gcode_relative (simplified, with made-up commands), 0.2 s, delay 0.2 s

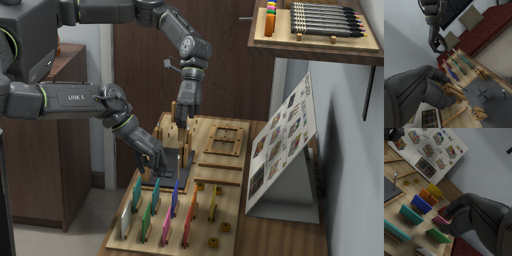R 485 -263 161, 0 0 -100, 100 0 0, 18, tips 13 24 105, 20 55 106, 5 55 105, -8 34 56, -18 32 50. L 532 -34 185, -1 0 -100, 1 100 0, 16, tips 12 -25 104, 20 -54 105, 5 -54 105, -9 -36 47, -18 -35 43. Base. Camera 726 -1442 868, -11 89 -44, 99 14 4

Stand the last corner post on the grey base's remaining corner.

T1 G91 G1 X0.0 Y0.0 Z0.0 A0.0 B0.0 C0.0 S18.7
T2 G91 G1 X0.5 Y-4.7 Z-3.1 A0.0 B0.0 C0.0 S1.6
